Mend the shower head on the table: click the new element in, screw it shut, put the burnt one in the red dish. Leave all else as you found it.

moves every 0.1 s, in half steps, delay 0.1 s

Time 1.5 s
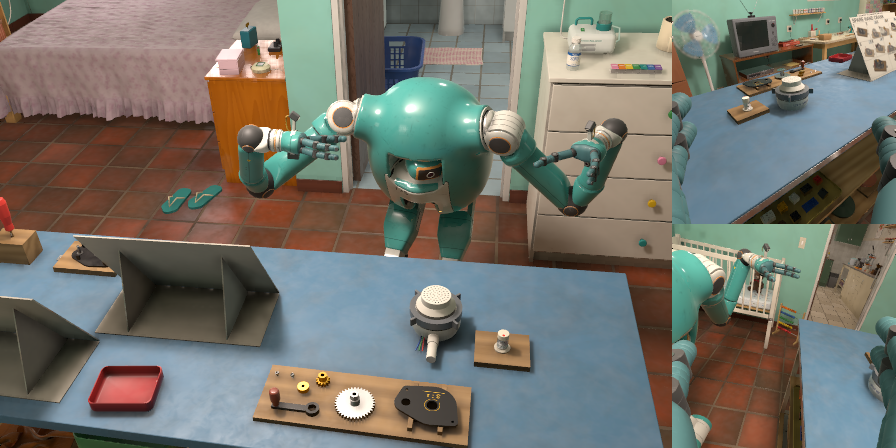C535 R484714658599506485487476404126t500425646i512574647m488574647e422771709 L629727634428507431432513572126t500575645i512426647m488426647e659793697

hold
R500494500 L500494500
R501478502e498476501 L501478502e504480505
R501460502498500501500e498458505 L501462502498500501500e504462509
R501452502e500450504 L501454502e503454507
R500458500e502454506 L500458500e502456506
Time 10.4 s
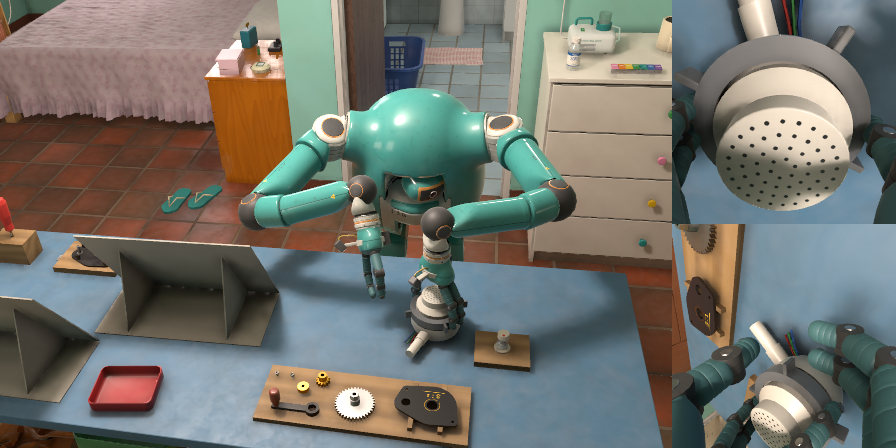C535 R506757559513581443485559580035t500473646i512525646m488525646e433735615 L539767556500600500443500582113t500565647i512435648m488435648e609716583

R506522493 L500500500501582502500
R512544488 L500500500500580500500
R514554483 L500500500500566500500
R514554481 L500500500502548499500
R515552478 L500500500502526499500
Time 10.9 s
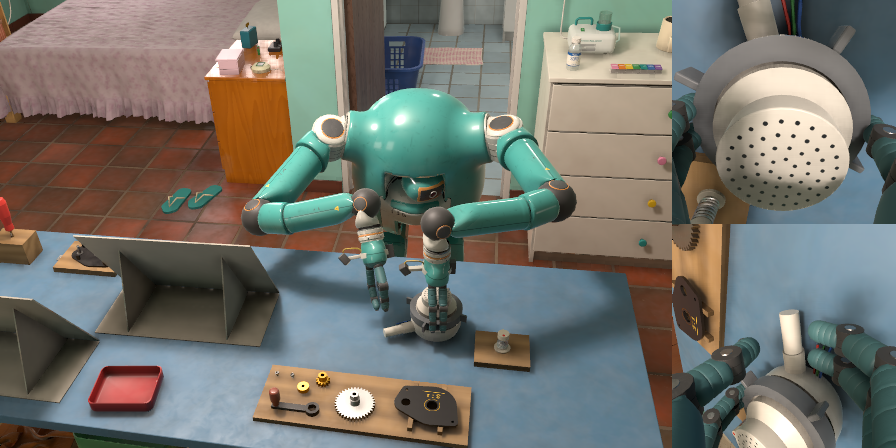C535 R509766556513581443485558580035t500473646i512525646m488525646e435739615 L540767556500600500507500600113t500565647i512435648m488435648e609716583

R514548477
R512536482
R506524489
R503510497
R501502497
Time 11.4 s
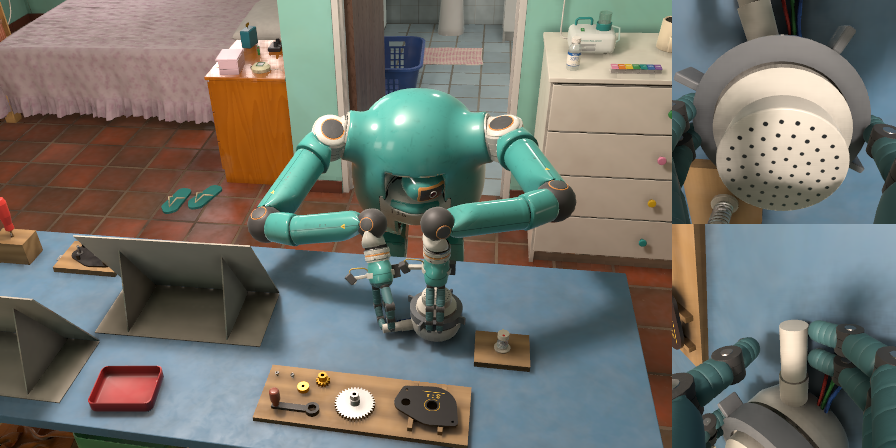C535 R511776552513581443485558580035t500473646i512525646m488525646e438745615 L540767556500600500514500599113t500565647i512435648m488435648e608716583

hold
hold
R502506504498502501500t500505500i500496500m500496500
R501510508498504501500t500512500i500488500m500488500
R501508508500504500500
Rt500504498i500497499m500497499
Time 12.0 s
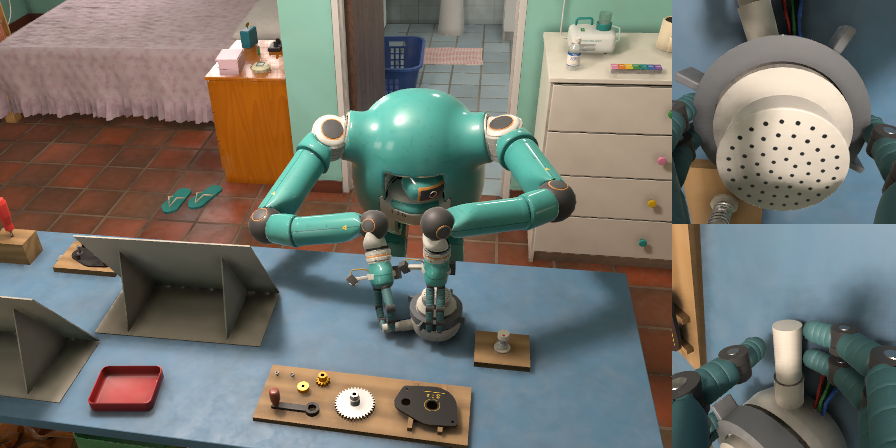C535 R512778553511581442487559580022t500481646i512520647m488520647e438746615 L539767556500600500514500599113t500565647i512435648m488435648e608716583

Rt500510495i500494497m500493497
Rt500520489i500486493m500486493
Rt500524488i500481492m500481492 L500502500501492502500
R500500500 L500502500500484500500
Rt500524488i500481492m500480492 L502500499500478500500
L500500500502474499500
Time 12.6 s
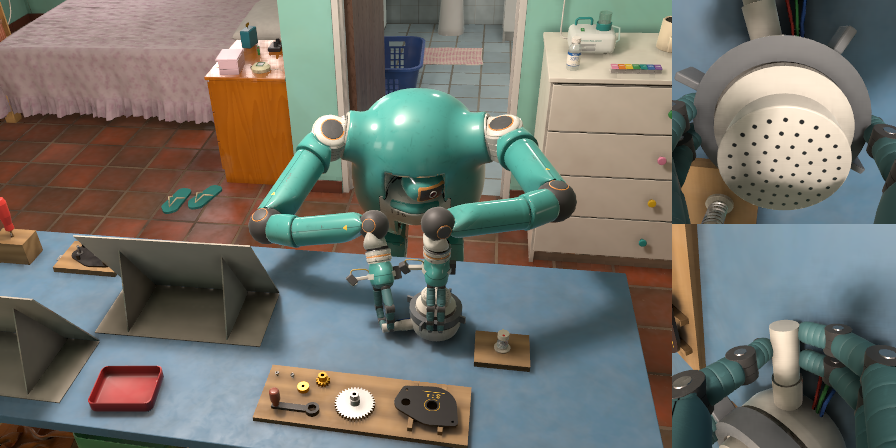C535 R512778553511581442487559580015t500484644i512517645m488517646e439746615 L539767556500600500508500600113t500565647i512435648m488435648e609716583

L499500498502470499500
L499500498500466500500
L502502499500460500500
L502500499500456500500
L500500500500450500500
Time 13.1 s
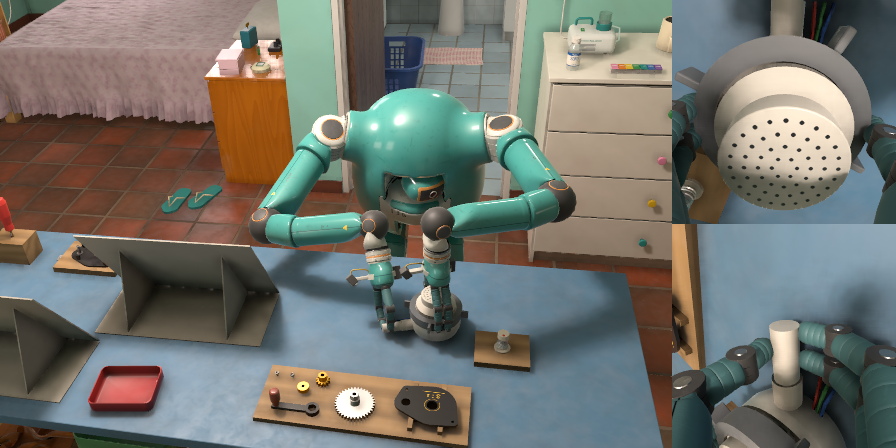C535 R512778553511581442487559580015t500485644i512517645m488517646e439746615 L539767556499600500480500598113t500565647i512435648m488435648e609716583

L500500500500444500500
L500500500500436500500
L500500500500426500500
L499500498500416500500
L499500498500406500500e500494500
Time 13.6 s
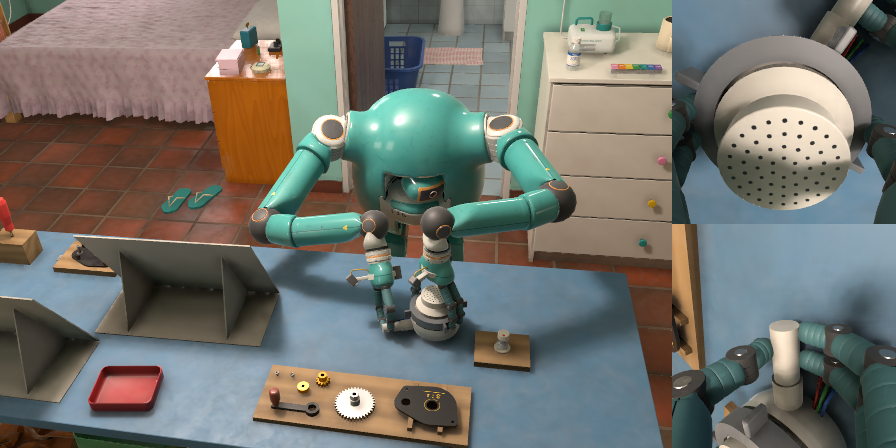C535 R512778553511581442487559580015t500485644i512517645m488517646e439746615 L539767556499600500431500573113t500565647i512435648m488435648e609717583

L500500500500396500500
L500500500500390500500
L500500500500388500500
L499500498500388500500
L499500498500388500500
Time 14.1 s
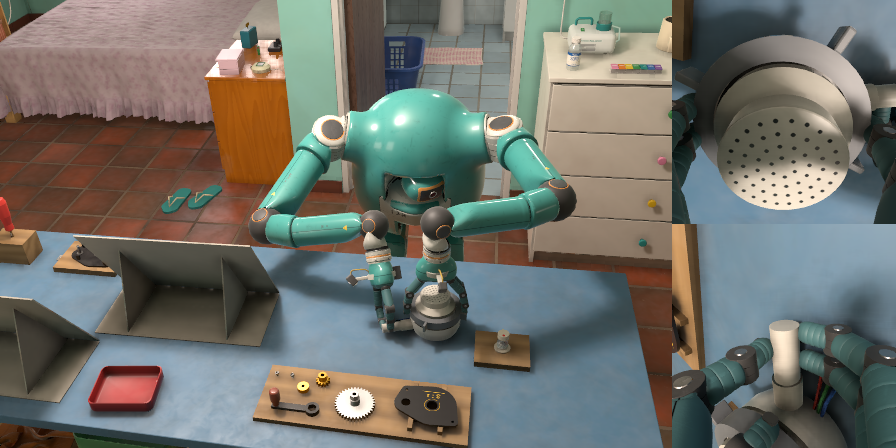C535 R512778553511581442487559580015t500485644i512517645m488518646e438746615 L539766555500600499400500497113t500565647i512435648m488435648e609716583

L500500500500388500500
L500500500500388500500
L499500498500388500500e497492499
L499500498500388500500
L499500498499388498500
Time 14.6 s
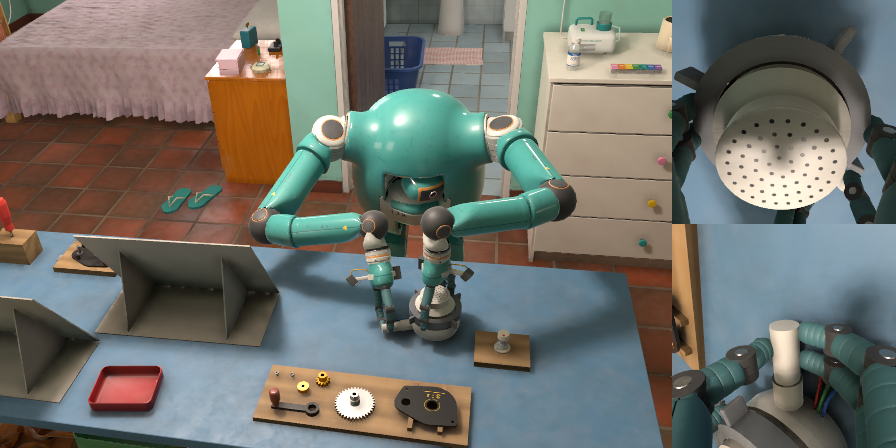C535 R511778553511581442487559580015t500485644i512517645m488518646e438746615 L539766555500600499460499408113t500565647i512435648m488435648e609715583

L499500498500388500500
L500500500500388500500
L500500500500388500500
L500500500500388500500
L500500500500390500500
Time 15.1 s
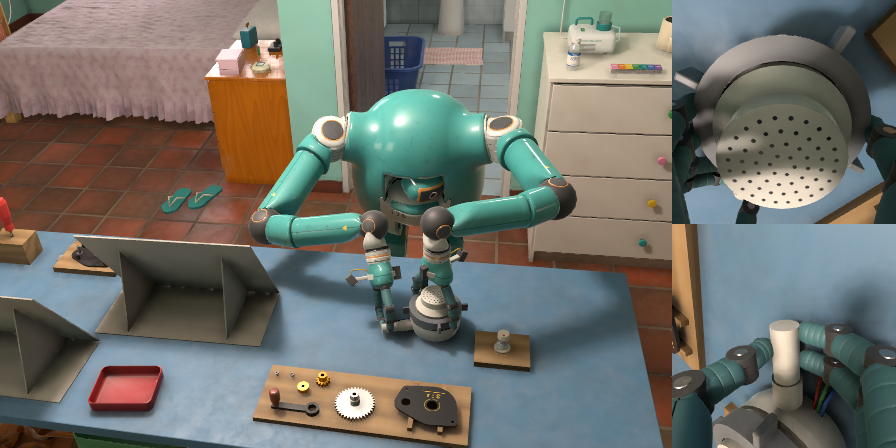C535 R511778553511581442487559580015t500485644i512517645m488517646e438746615 L540766555501600500549500413113t500565647i512435648m488435648e608715583

L500500500499394498500
L500500500499412498500
L500500500500436500500
L500500500500464500500
hold
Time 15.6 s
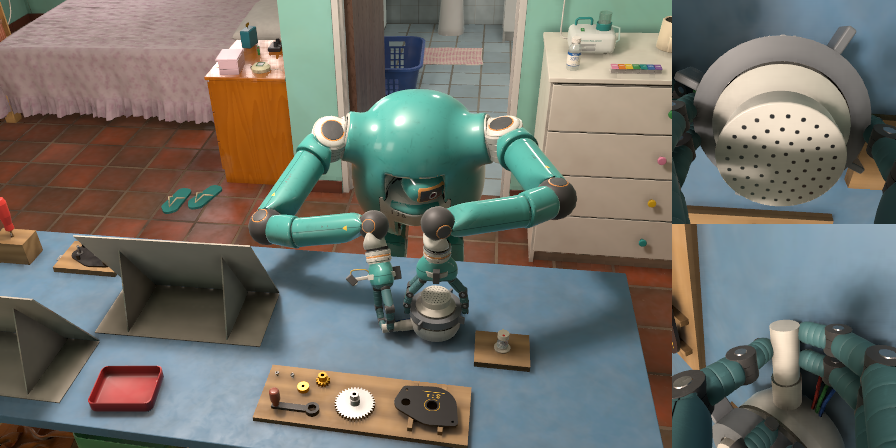C535 R512778553511581442487559580015t500485644i512517645m488517646e438746615 L540766555500600500599500489113t500565647i512435648m488435648e609715583

hold
hold
Lt500484502i500512502m500513502
L497496499t500499500i500500501m500500501
L497486499t500501500i500498500m500498500
Rt500523489i500480492m500479491 L500474500499508498500t500502500i500497500m500497500
